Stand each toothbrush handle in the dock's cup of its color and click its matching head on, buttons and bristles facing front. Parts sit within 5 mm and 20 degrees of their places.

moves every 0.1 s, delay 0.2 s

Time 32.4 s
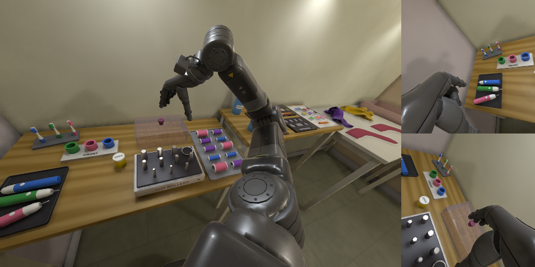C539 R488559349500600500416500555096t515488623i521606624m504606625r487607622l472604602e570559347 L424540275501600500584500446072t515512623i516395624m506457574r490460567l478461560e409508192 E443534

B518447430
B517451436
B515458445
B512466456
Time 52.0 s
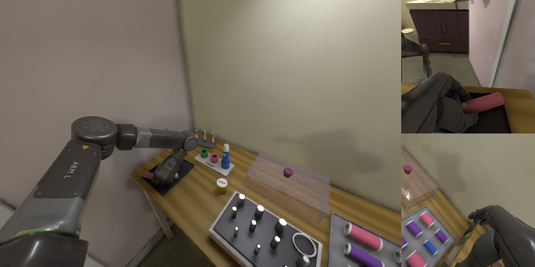C534 R617561258500600500541500591096t515488623i521606624m504606625r487607622l472604602e628561178 L444620348445582519532500595010t515471624i516437626m506456572r490460564l479461557e426548325 E524525

L499496499m500500497r500500497l500500498
L499483499501499499500e496489497
L499467500501497496500m500500497r500499497l500499498e490481494
L500454500502495490500e480476489
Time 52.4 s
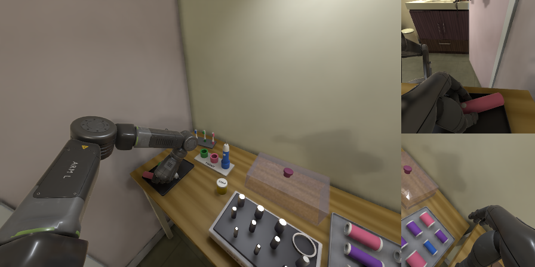C534 R617561258500600500541500591096t515488623i521606624m504606625r487607622l472604602e628561178 L444619348445582519532500595010t515471624i516438626m506456568r490460560l479460554e425548324 E524525

L501452500503492485500t502481494i502518494m500500497l500499498
L506459501504491483500m500500497r499499498
L512470502504491483500
L518479504504491483500
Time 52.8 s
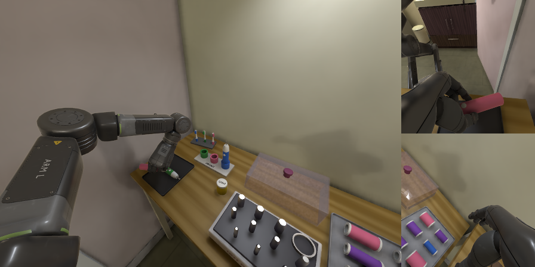C534 R617561259500600500541500591096t515488623i521606624m504606625r487607622l472604602e628561178 L445602349458589518523492597010t515471624i515437626m506456565r490459558l479459552e418540321 E524525

L521486504503490482500t502482495m500499499r500498499l500499499
L522490504503490482500
L523492504504491482500e493499496
L524493504505491482500e494499497
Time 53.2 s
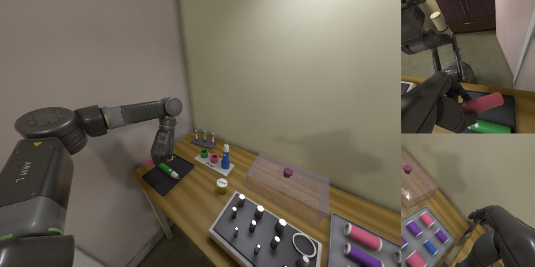C534 R617561259500600500541500591096t515488623i521606624m504606625r487607622l472604602e628561178 L455594350481597518504483598010t515471624i515437626m506455563r490457556l478458551e412538317 E524525

L524493503504491482500
L524493503504490482500
L524493503504491482500
L524493503504491482500
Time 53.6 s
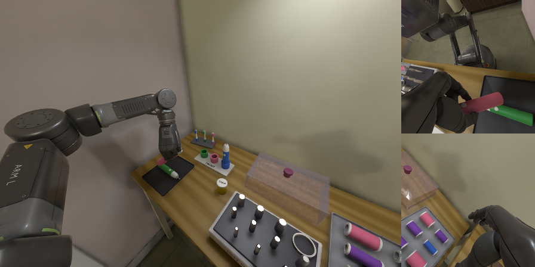C534 R617561259500600500541500591096t515488623i521606624m504606625r487607622l472604602e628561178 L466591352503597523486478597010t515471624i515437626m506455563r490457556l478458551e409538316 E524525

L524494503504491482500
L524494503504491482500
L524494503504491482500e490506496
L524494503504491482500e490505495
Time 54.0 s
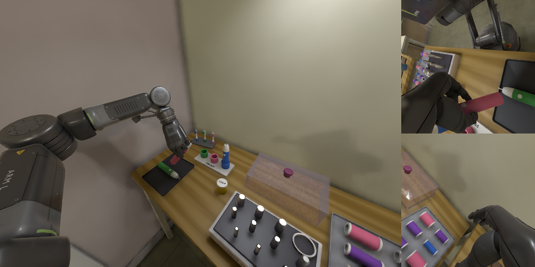C534 R617561259500600500541500591096t515488623i521606624m504606625r487607622l472604602e629561178 L478589354524592530468479592010t515471624i515437626m506455563r490457556l478458551e404541314 E524525

L524494503504491482500
L525494504504491482500
L525495505504491482500
L526497508504491482500
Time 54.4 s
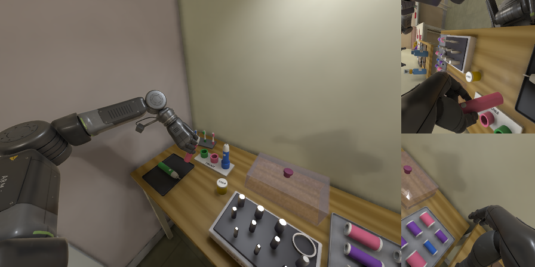C534 R617561259500600500541500591096t515488623i521606624m504606625r487607622l472604602e629561178 L489587357542582539451484586010t515471624i515437626m506455563r490457556l478458551e401544312 E524525

L526499511504491482500
L528503519504491482500
L527507525504491483500e509513508
L522511524503493487500
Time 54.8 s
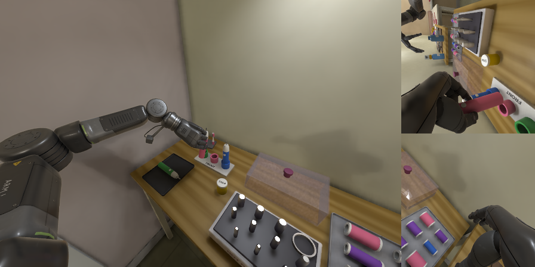C534 R617561259500600500541500591096t515488623i521606624m504606625r487607622l472604602e629561179 L499586361553569548439492579010t515471624i515437626m506455563r490457556l478458551e400548312 E524525

L515512518503495490500
L508509509
L502503503501499498500
hold
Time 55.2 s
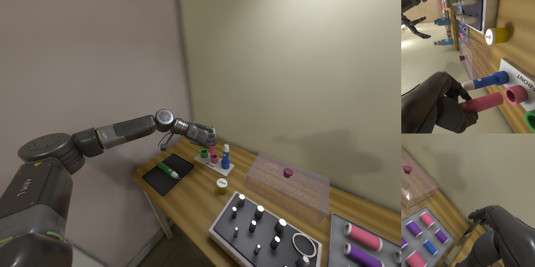C534 R617561259500600500541500591096t515488623i521606624m504606625r487607622l472604602e628561178 L508590370560558556431501573010t515471624i515437626m506455563r490457556l478458551e403553315 E524525

hold
Lt500483494i503519493
hold
L500499499
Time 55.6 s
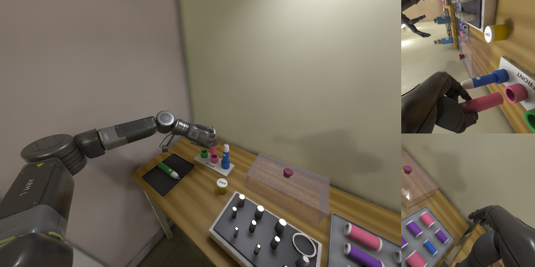C534 R617561259500600500541500591096t515488623i521606624m504606625r487607622l472604602e628561178 L508590371560557556431501572010t515471624i515437626m506455563r490457556l478458551e404555316 E524525

hold
L500498499
hold
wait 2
L501509499499500499500
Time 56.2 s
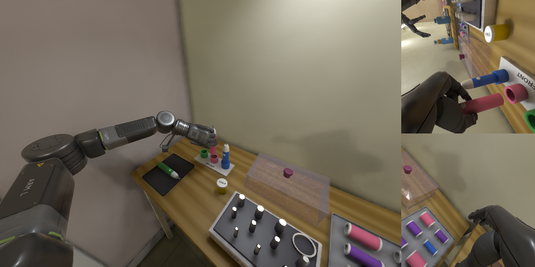C534 R617561259500600500541500591096t515488623i521606624m504606625r487607622l472604602e628561178 L508590371560557556431501572010t514471624i515438626m506455563r490457556l478458551e404555316 E524525

L502519499
L501521500499500499500e501517501
L500515500e500515500
L499514500
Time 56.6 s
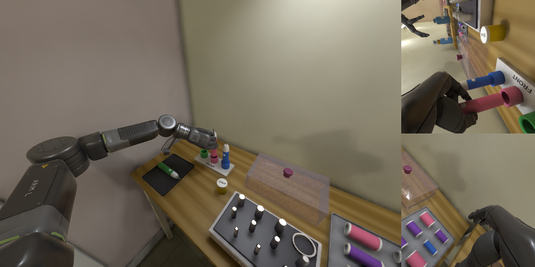C534 R617561259500600500541500591096t515488623i521606624m504606625r487607622l472604602e628561178 L509596371560557555431503573010t514471624i515438626m506455563r490457556l478458551e405558316 E524525

L499514499
L499515499
L499513499
Lt502482495
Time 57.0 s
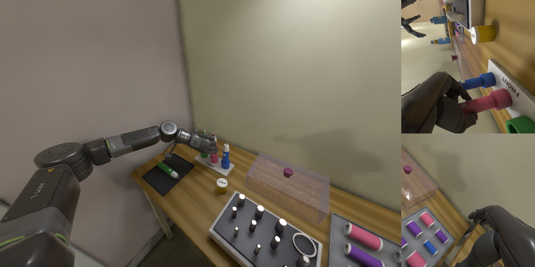C534 R617560258500600500541500591096t515488623i521606624m504606625r487607622l472604602e628561179 L509602370561557555431503572010t514471624i515438626m506455563r490457556l478458551e405562316 E524525

L500501499
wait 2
Lt502486497i502514496
L499499500t501495499i501505499
Lt500501500i500499500
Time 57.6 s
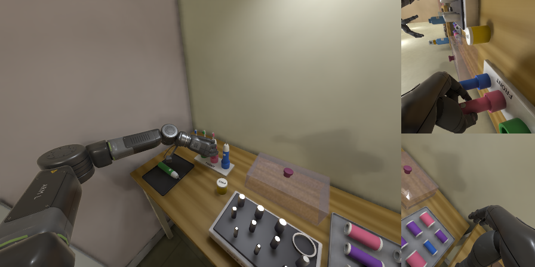C534 R617561258500600500541500591096t515488623i521606624m504606625r487607622l472604602e629561179 L509604371561557555431503572010t514471624i515438626m506455563r490457556l478458551e405564316 E524525

Li500499500
Lt500502500i500499500
Lt500502500i500498500
Lt500504500i500496500
L499498499
L491489491501502503500t501501500i500497499m500500502r500501502l500501501
